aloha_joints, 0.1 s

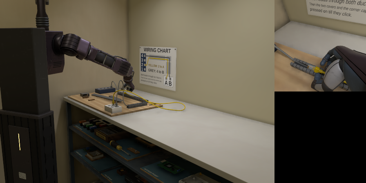R joints 58 39 -69 66 62 -42 72, 643 -184 900, 9 60 -80, 85 -46 -25, 12, tips 15 22 91, 14 57 92, 6 36 62, -9 34 56, -18 33 50. Torso joints 737. Base. Camera -1092 -1034 1287, 90 39 -20, 40 -92 0
[1.008, 0.673, -1.207, 1.147, 1.081, -0.726, 1.253, 0.15, 0.015, 0.022, 0.091, 0.014, 0.057, 0.092, 0.006, 0.036, 0.062, -0.009, 0.034, 0.056, -0.018, 0.033, 0.050, 0.737, 0.000, 0.000, 0.000]

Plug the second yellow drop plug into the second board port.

[1.019, 0.723, -1.250, 1.178, 1.121, -0.700, 1.248, 0.15, 0.015, 0.022, 0.091, 0.014, 0.058, 0.092, 0.006, 0.036, 0.062, -0.009, 0.034, 0.055, -0.018, 0.033, 0.050, 0.736, 0.005, 0.009, 0.005]
